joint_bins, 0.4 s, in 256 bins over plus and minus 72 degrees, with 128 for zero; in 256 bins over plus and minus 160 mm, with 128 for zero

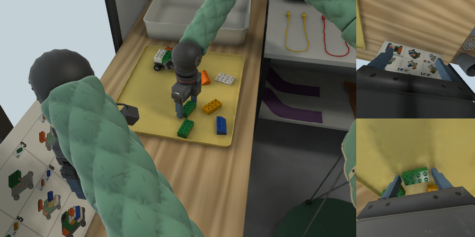R joints 117 39 -121 116 -77 70 91, 681 -128 23, 0 0 -100, -37 -93 0, 79. L joints 119 51 -99 96 109 -101 45, 774 323 287, 0 0 -100, 0 100 0, 110. Torso joints 452. Camera 539 631 780, 15 -67 -73, -98 -20 -3

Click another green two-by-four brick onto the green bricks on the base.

128 128 128 128 128 128 128 117 128 128 128 128 128 128 128 255 128
